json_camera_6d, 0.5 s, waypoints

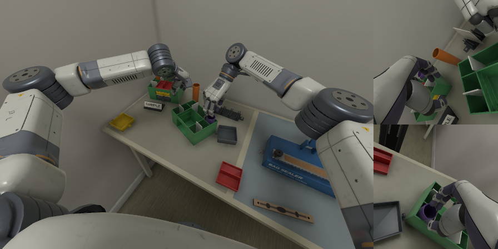R 119 -57 580, 0 66 75, -76 49 -43, 26, tips 15 26 124, 24 67 125, 6 68 125, -10 40 66, -22 39 60. L -38 -159 622, -19 46 87, -63 62 -47, 45, tips 15 -18 124, 24 -78 126, 6 -77 126, -10 -40 66, -22 -39 59. Base. Head 14 49. Camera 535, 0 -66 -75
{"right": {"position": [0.119, -0.057, 0.580], "rotation": [0.651, 0.570, -0.501, -0.759, 0.492, -0.426], "gripper": 0.026, "thumb": [0.015, 0.026, 0.124], "index": [0.024, 0.067, 0.125], "middle": [0.006, 0.068, 0.125], "ring": [-0.010, 0.040, 0.066], "little": [-0.022, 0.039, 0.060]}, "left": {"position": [-0.038, -0.159, 0.622], "rotation": [0.757, 0.631, -0.170, -0.625, 0.624, -0.470], "gripper": 0.045, "thumb": [0.015, -0.018, 0.124], "index": [0.024, -0.078, 0.126], "middle": [0.006, -0.077, 0.126], "ring": [-0.010, -0.040, 0.066], "little": [-0.022, -0.039, 0.059]}, "base": [0.000, 0.000, 0.000], "head": [0.240, 0.851]}

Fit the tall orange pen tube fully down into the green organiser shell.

{"right": {"position": [0.119, -0.057, 0.580], "rotation": [0.651, 0.570, -0.501, -0.759, 0.492, -0.427], "gripper": 0.026, "thumb": [0.015, 0.026, 0.124], "index": [0.024, 0.067, 0.125], "middle": [0.006, 0.067, 0.125], "ring": [-0.010, 0.040, 0.067], "little": [-0.021, 0.039, 0.060]}, "left": {"position": [0.052, -0.234, 0.701], "rotation": [0.969, 0.184, -0.164, -0.247, 0.731, -0.636], "gripper": 0.063, "thumb": [0.015, -0.008, 0.124], "index": [0.024, -0.086, 0.125], "middle": [0.006, -0.086, 0.125], "ring": [-0.010, -0.040, 0.066], "little": [-0.021, -0.039, 0.059]}, "base": [0.000, 0.000, 0.000], "head": [0.238, 0.851]}
